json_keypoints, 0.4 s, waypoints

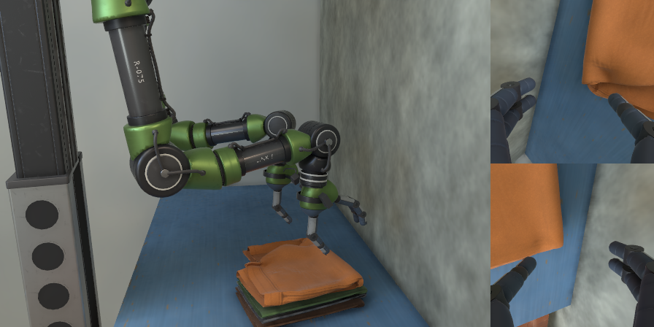R 524 -162 983, 54 6 -84, 83 12 54, 90, tips 0 -54 146, 12 53 147, -12 53 147. L 502 46 984, 54 6 -84, -83 -12 -54, 90, tips 0 54 146, 12 -53 147, -12 -53 147. Base. Camera 101 -1098 1408, 20 95 -24, 98 -22 -3
{"right": {"points": [459.1, -168.9, 1084.2, 478.1, -168.5, 953.6, 569.3, -155.3, 1013.0], "thumb": [0.0, -54.0, 145.7], "index": [11.5, 52.5, 146.7], "middle": [-11.5, 52.9, 146.8]}, "left": {"points": [437.3, 38.8, 1084.3, 456.5, 38.9, 953.8, 547.6, 52.1, 1013.2], "thumb": [0.0, 53.9, 145.8], "index": [11.5, -52.5, 146.8], "middle": [-11.5, -52.9, 146.6]}, "base": [0.0, 0.0, 0.000]}

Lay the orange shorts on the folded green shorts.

{"right": {"points": [433.9, -175.9, 1096.5, 464.5, -174.9, 968.0, 550.3, -161.9, 1035.8], "index": [11.5, 52.9, 146.7], "middle": [-11.5, 53.3, 146.8]}, "left": {"points": [412.0, 41.1, 1096.3, 442.0, 42.2, 967.7, 528.2, 55.0, 1035.2], "thumb": [0.0, 54.2, 145.7], "index": [11.5, -52.9, 146.8], "middle": [-11.5, -53.3, 146.6]}}
